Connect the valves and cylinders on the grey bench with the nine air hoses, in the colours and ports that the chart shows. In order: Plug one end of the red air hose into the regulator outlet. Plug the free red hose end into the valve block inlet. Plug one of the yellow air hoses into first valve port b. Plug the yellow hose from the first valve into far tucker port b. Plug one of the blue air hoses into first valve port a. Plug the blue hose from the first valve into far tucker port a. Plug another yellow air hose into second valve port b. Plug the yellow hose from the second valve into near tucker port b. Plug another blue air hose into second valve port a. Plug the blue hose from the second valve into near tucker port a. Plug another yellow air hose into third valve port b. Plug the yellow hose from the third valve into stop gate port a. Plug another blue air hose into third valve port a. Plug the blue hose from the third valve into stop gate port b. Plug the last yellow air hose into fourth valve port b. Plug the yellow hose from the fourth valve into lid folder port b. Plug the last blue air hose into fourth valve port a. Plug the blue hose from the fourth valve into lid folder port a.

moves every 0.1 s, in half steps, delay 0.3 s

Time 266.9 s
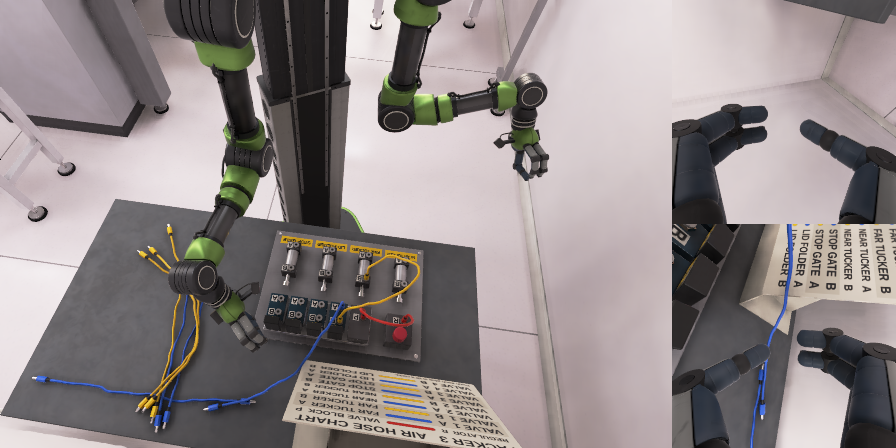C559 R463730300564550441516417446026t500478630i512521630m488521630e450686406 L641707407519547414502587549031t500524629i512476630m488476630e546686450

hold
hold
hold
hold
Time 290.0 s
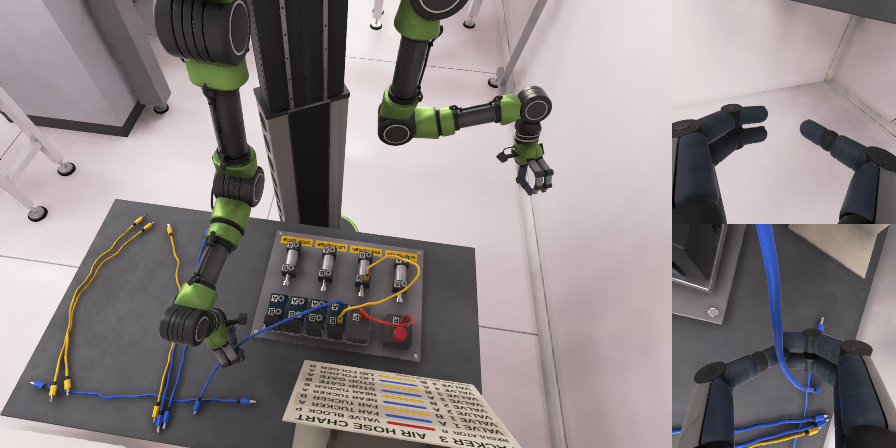C559 R444751303534589471523462411000t500496628i512504630m488504630e447685388 L640707400519547414502588548031t500524629i512476630m488476630e546686444

R484556512522494524500
R492540506516496517500t500499499i500501499m500501499
R496522505t500491501i500509501m500509501
Rt500487501i500514501m500514501
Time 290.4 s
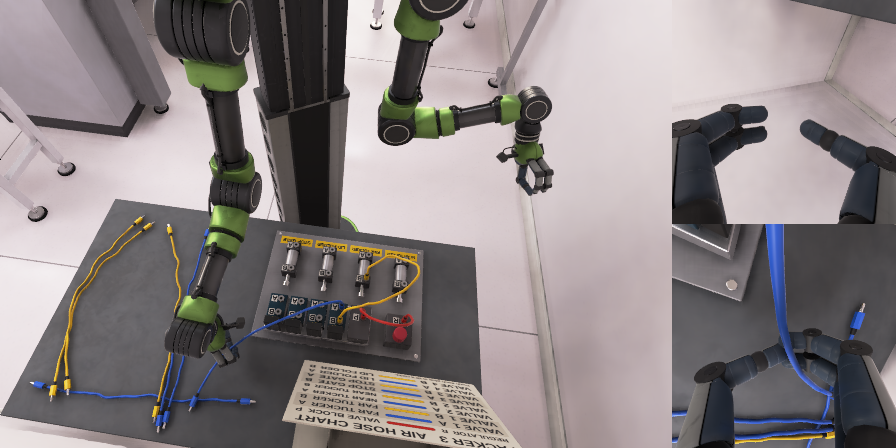C559 R439760306523596484530477407000t500496628i512504630m488504630e446684382 L640706400519547414502588548031t500524629i512476630m488476630e546686444

R499502504501500503500t500486502i500513501m500513501
hold
hold
hold
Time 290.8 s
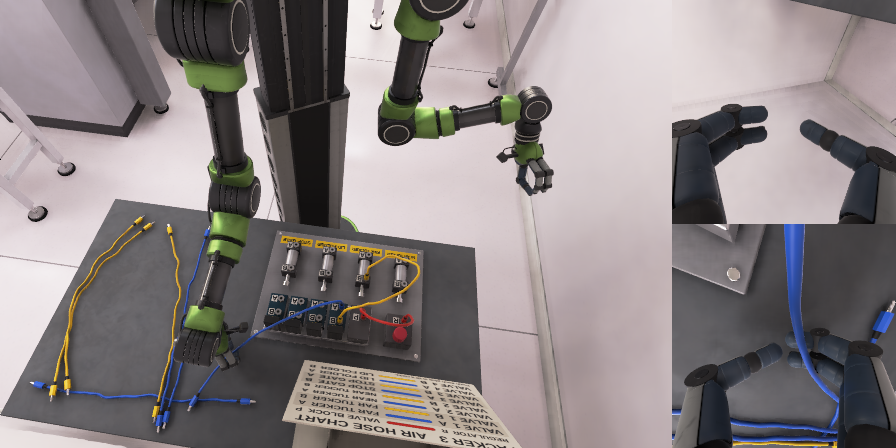C559 R438763307519597488532482407013t500485629i512515631m488515630e446684380 L640706400519547414502588548031t500524629i512476630m488476630e546686444

Rt500496500i500504500m500504500
R500496500t500488500i500512500m500512500
Rt500496500i500504500m500504500
R499494502t500491500i500509500m500509500
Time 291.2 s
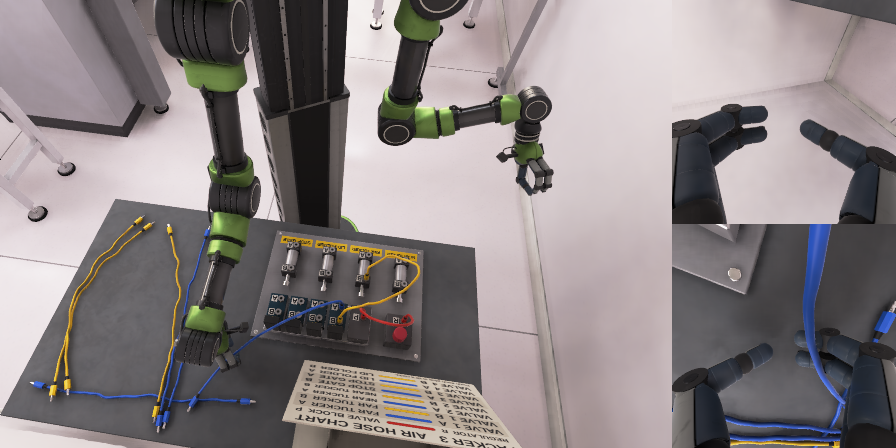C559 R438763307519598488532483407022t500480630i512519631m488519631e446684379 L640707400519547414502588548031t500524629i512476630m488476630e546686444

R499494502t500497500i500503500m500503500
R499494502t500489507i500512507m500512507
R497494501t500486515i500517516m500517516
Rt500479514i500523514m500523514
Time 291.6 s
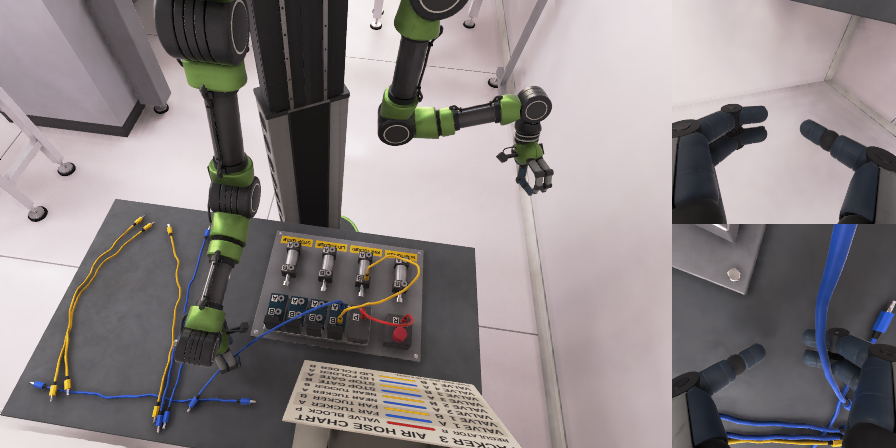C559 R438763307519598488532483407040t500471630i512528631m488528631e446684380 L640706400519547414502588548031t500524629i512476630m488476630e546686444

hold
R499498502t500487503i500510502m500510502
Rt500489501i500505501m500505501
Rt500490501
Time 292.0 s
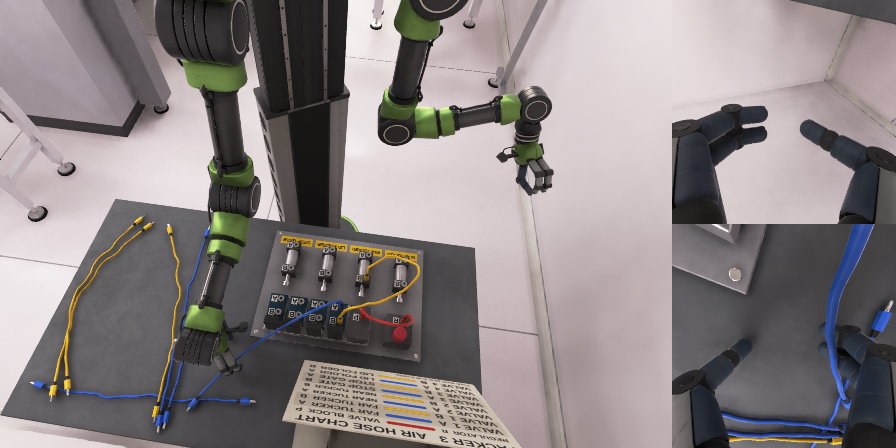C559 R438762306519598488532483407079t500453644i512550646m488550646e446684379 L640706400519547414502588548031t500524629i512476630m488476630e546686444

Rt500491500
Rt500492500
Rt500492500i500501500m500501500
Rt500492499
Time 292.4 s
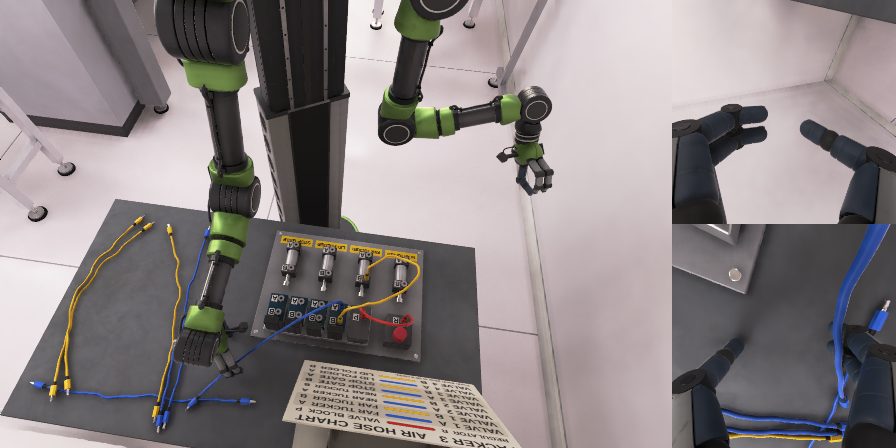C559 R438761306518598489532483407092t500445646i512555647m488555647e446684379 L640707400519547414502588548031t500524629i512476630m488476630e546686444

R499504504497498497500
R499494504492484498500
R499480504488466498500
R499462504485452500500t500499500
R499448504487448502500t500504500
